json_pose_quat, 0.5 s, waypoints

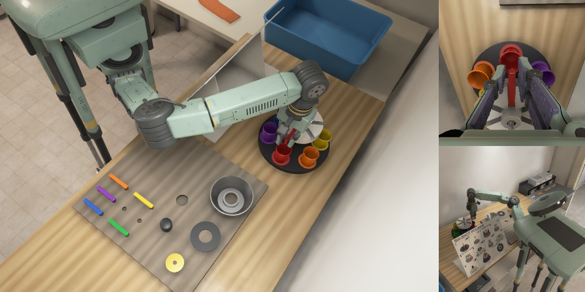R 713 222 1012, 0 -1 -100, -98 -19 0, 19. Base. Camera 958 -302 1826, -37 37 -85, 67 74 4
{"arm": {"position": [0.713, 0.222, 1.012], "rotation": [0.003, 0.771, -0.636, 0.002], "gripper": 0.019}, "base": [0.000, 0.000, 0.000]}

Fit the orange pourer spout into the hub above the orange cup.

{"arm": {"position": [0.713, 0.222, 1.020], "gripper": 0.024}}
